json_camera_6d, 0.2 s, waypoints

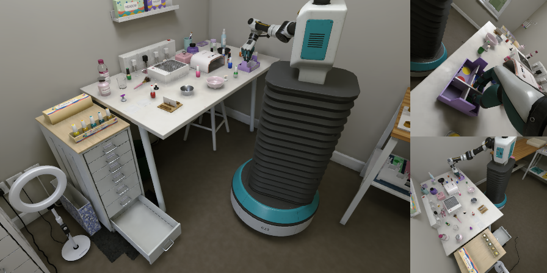R 309 -551 1784, -4 82 57, -61 43 -67, 13, tips 15 33 125, 24 61 126, 7 61 125, -10 42 58, -22 41 53. Base. Camera 1456, 1 -78 -62
{"arm": {"position": [0.309, -0.551, 1.784], "rotation": [0.791, 0.370, -0.487, -0.610, 0.430, -0.665], "gripper": 0.013, "thumb": [0.015, 0.033, 0.125], "index": [0.024, 0.061, 0.126], "middle": [0.007, 0.061, 0.125], "ring": [-0.010, 0.042, 0.058], "little": [-0.022, 0.041, 0.053]}, "base": [0.000, 0.000, 0.000]}

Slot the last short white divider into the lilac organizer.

{"arm": {"position": [0.309, -0.551, 1.784], "rotation": [0.791, 0.370, -0.487, -0.611, 0.430, -0.665], "gripper": 0.014, "thumb": [0.015, 0.032, 0.125], "index": [0.023, 0.061, 0.126], "middle": [0.007, 0.061, 0.125], "ring": [-0.010, 0.041, 0.064], "little": [-0.021, 0.040, 0.058]}, "base": [0.000, 0.000, 0.000]}
